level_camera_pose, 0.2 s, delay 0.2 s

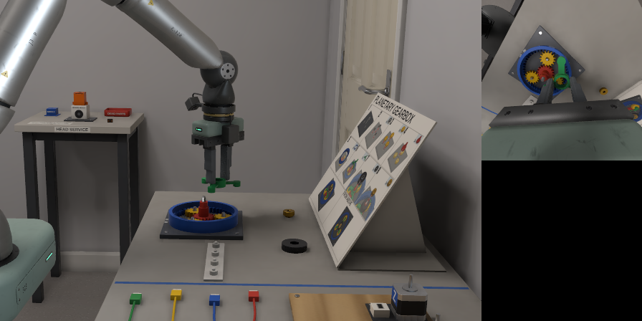R -41 322 1252, 0 100 1, 67 -1 74, 32. Base. Camera 422, 0 22 97, 100 -2 0
R490581563500600501567499574032 B500500500

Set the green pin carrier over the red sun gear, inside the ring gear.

R483579554500600500582500557001
